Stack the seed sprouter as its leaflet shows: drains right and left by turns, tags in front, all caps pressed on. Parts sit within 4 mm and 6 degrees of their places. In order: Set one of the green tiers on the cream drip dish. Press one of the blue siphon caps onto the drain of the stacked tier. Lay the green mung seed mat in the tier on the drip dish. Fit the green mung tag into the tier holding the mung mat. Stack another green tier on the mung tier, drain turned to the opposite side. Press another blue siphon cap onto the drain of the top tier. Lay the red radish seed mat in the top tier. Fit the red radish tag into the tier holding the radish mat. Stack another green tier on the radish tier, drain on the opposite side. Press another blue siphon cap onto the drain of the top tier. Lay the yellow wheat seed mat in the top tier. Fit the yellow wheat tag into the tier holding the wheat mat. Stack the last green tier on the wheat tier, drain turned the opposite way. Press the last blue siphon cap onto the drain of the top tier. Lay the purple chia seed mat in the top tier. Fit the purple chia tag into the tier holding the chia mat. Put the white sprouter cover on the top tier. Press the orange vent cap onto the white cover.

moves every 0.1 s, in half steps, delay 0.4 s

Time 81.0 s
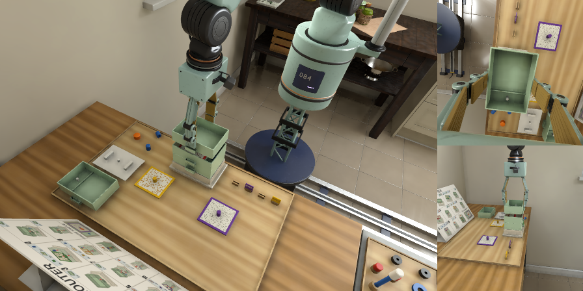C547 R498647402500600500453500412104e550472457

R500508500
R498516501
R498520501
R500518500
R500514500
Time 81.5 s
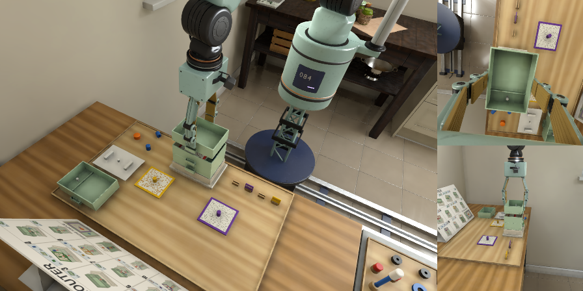C547 R498647402500600500452500412104e550472457

R500514500
hold
hold
R500500500
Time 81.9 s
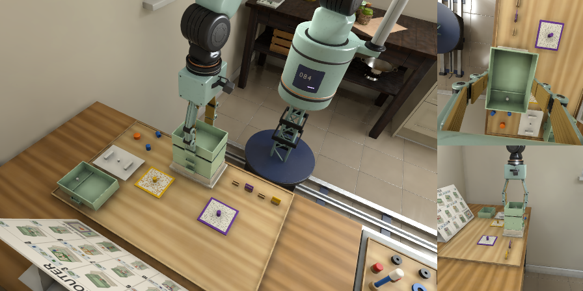C547 R498651402500600500452500412104e549474456

hold
R500500500500500500514
hold
R500500500
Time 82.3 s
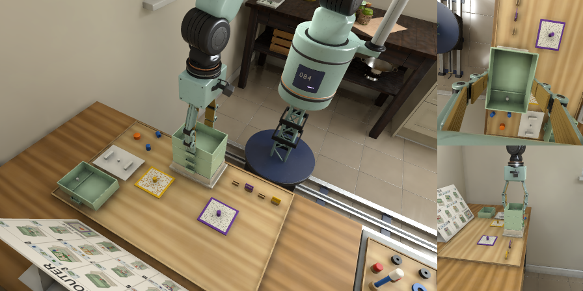C547 R498652402500600500452500412104e548475455

hold
hold
hold
hold
hold
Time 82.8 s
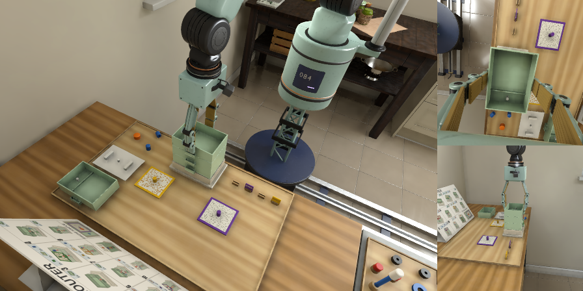C547 R498653402500600500452500412110e548475455

R500482500
R498462501
R491438503
R479430507
R458444518
R435468526501500497460
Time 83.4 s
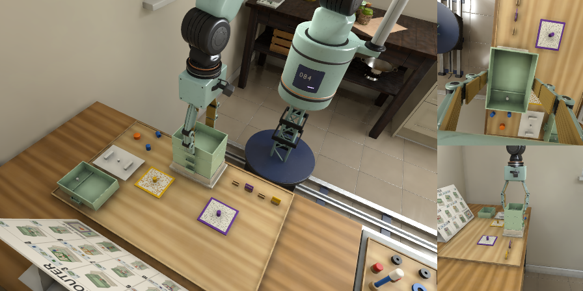C547 R498652402500600500452500412118e549474456

R412504534501500497460
R399530538500500500460
R392544542
R392550542501500502460
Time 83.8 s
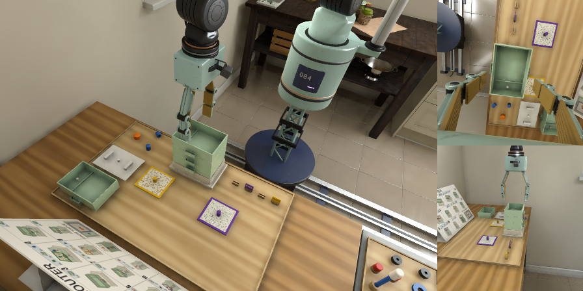C547 R493638404499600500452499412118e551468462

R398556541501500504460
R405568538499500504460
R424588532499500504460
R444604523499500504467
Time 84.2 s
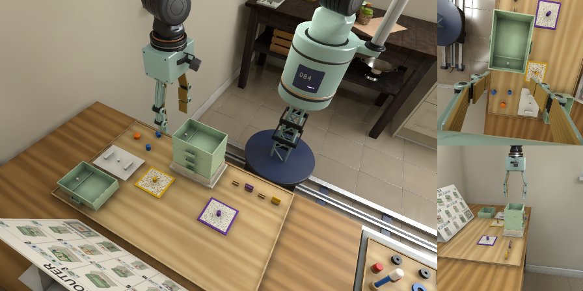C547 R473642412501600500452501412092e538476466

R468610511
R487604504
R499582503
R503558501
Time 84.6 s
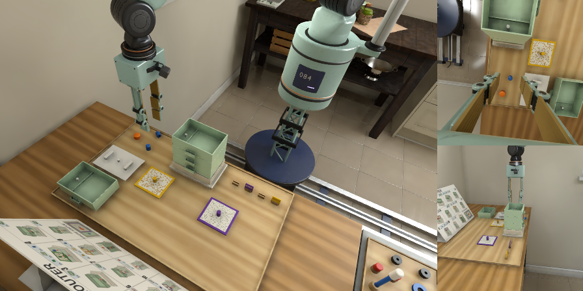C547 R454656420502600500453501412047e522490468

R500528500
R500510500
hold
hold
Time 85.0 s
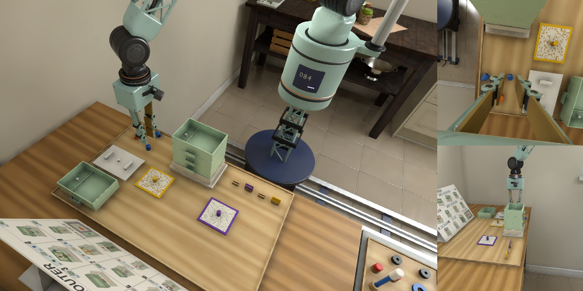C547 R449677421502600500452501412028e514505465

R500514500
R500526500
R500532500
R500528500
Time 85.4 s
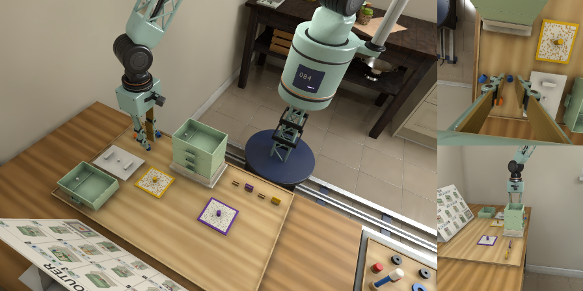C547 R449680421500600500453500412028e513507464

R500518500
hold
hold
R500498500501500502472
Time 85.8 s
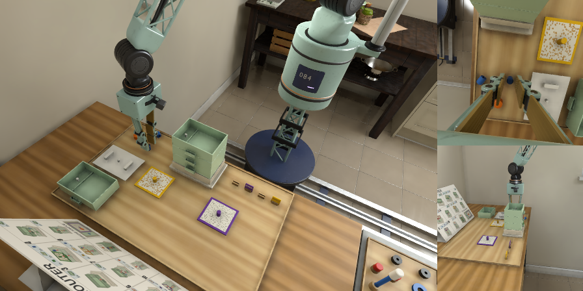C547 R449685421501600500453500412028e512510464

hold
hold
hold
hold
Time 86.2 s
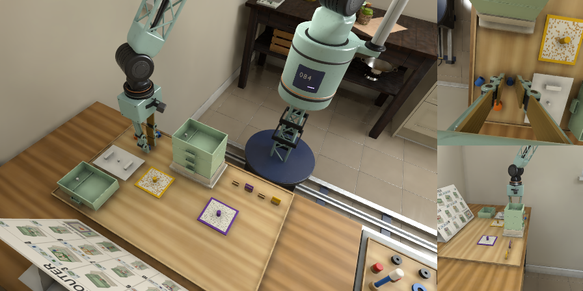C547 R449687421500600500452500412028e511511463

hold
hold
hold
R500480500
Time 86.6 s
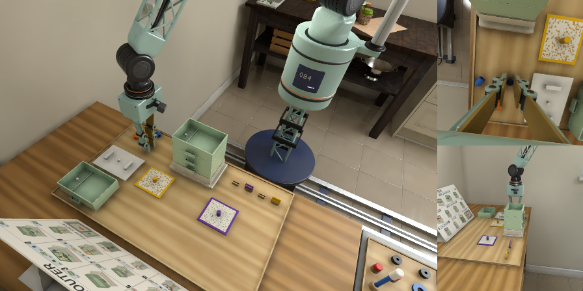C547 R449687421500600500452500412017e512511463

R504456499
R512424498
R521406493
R540394487
R556392479501500497500
R574400475
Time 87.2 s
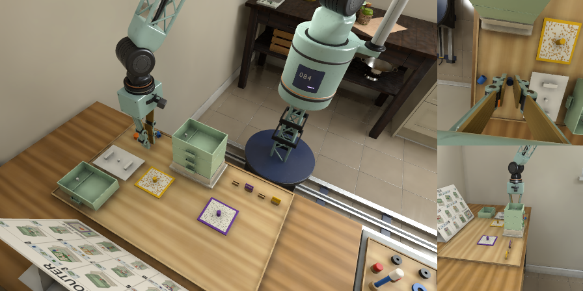C547 R450681421499600500452500412017e513507464

R582406473
R585410470
R585416470
R578438474
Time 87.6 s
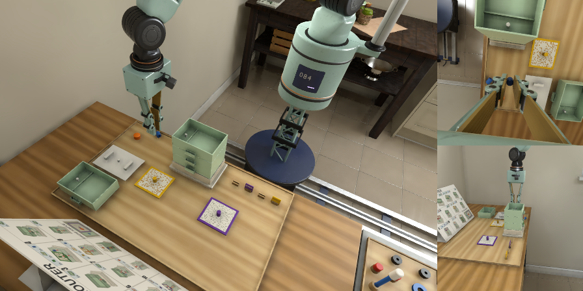C547 R459659418498600499452498412017e524490466

R566468478
R549510482
R534544487
R516558492
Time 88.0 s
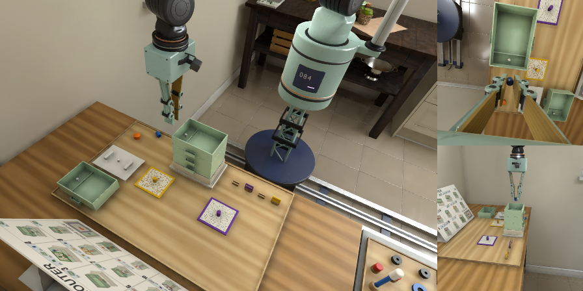C547 R477640412498600500452499412017e540473466

R506550500
R503528501
R500510500
hold
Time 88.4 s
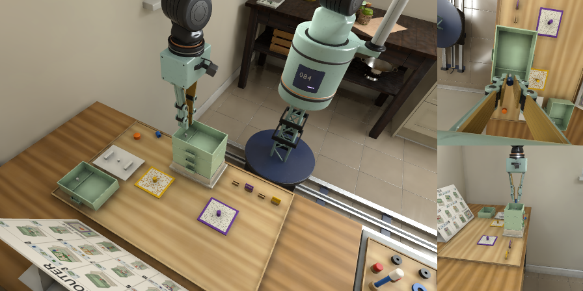C547 R486644409499600501452500412017e546471463

hold
R500508500
R498514501
R497518499
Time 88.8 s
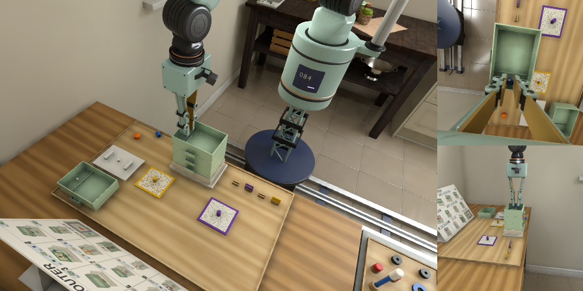C547 R487649409500600500452500412017e543475461

R500514500
R500512500
R500512500
R500514500
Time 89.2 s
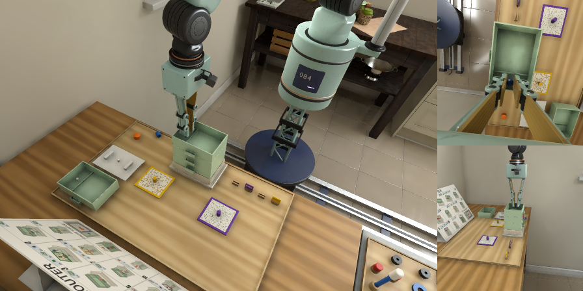C547 R487650409500600500452500412017e543475460

R500516500
R500520500
R500526500
R500524500499500498500
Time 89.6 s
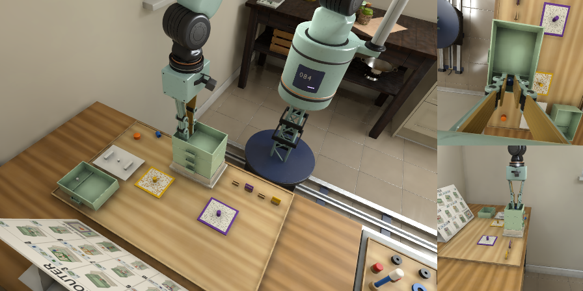C547 R486654409500600500452500412017e541477459

hold
R500512500
R500504500
R500498500
